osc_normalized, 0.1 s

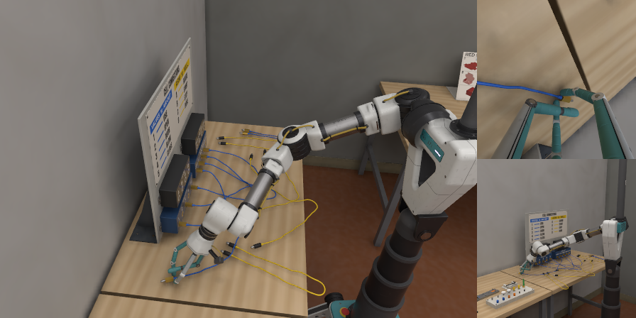R 781 63 10, 48 13 -87, 84 21 50, 35, tips 0 41 169, 13 8 199, -14 8 200. Base. Camera 662 789 1052, -7 -79 -61, -100 7 3

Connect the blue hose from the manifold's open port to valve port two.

[0.000, 0.000, 0.000, 0.000, 0.000, 0.000, 0.60, 0.000, 0.000, 0.000, 0.000, 0.000, 0.000, 0.000, 0.000, 0.000, 0.000, 0.000, 0.000]
